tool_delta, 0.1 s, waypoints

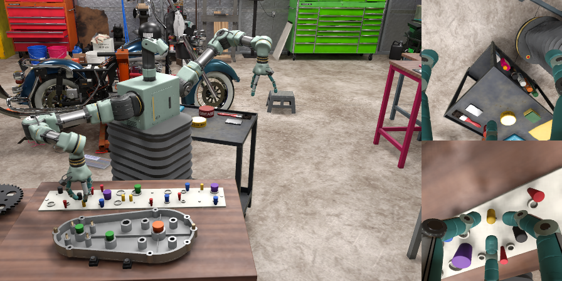R -509 863 1293, 0 100 0, -61 0 79, 34, tips 0 -25 146, 21 13 147, -22 12 147. L 275 609 1950, 0 100 0, -56 0 -83, 142, tips 0 82 147, 71 -41 147, -71 -41 147. Base. Camera 1909, 1 42 91, 100 -1 0

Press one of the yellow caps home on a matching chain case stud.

R500500519500500500486t500508500i493496500m507496500 L501501500500500500500 B501500500
